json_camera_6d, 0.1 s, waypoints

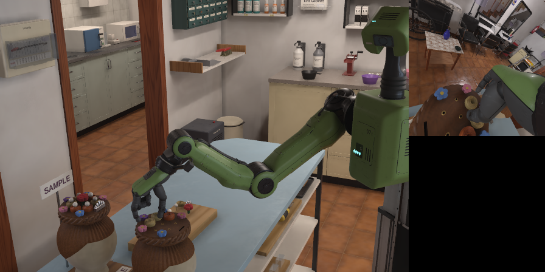R -154 222 1357, 3 94 33, -95 13 -28, 28, tips 15 17 124, 15 77 125, 7 44 67, -11 42 59. Base. Camera 1734, -3 -94 -33
{"arm": {"position": [-0.154, 0.222, 1.357], "rotation": [0.311, 0.305, -0.900, -0.950, 0.128, -0.285], "gripper": 0.028, "thumb": [0.015, 0.017, 0.124], "index": [0.015, 0.077, 0.125], "middle": [0.007, 0.044, 0.067], "ring": [-0.011, 0.042, 0.059]}, "base": [0.000, 0.000, 0.000]}

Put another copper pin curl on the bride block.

{"arm": {"position": [-0.150, 0.192, 1.377], "rotation": [0.212, 0.297, -0.931, -0.977, 0.089, -0.194], "gripper": 0.035, "thumb": [0.015, 0.013, 0.124], "index": [0.015, 0.081, 0.125], "middle": [0.007, 0.044, 0.073], "ring": [-0.010, 0.041, 0.064]}, "base": [0.000, 0.000, 0.000]}
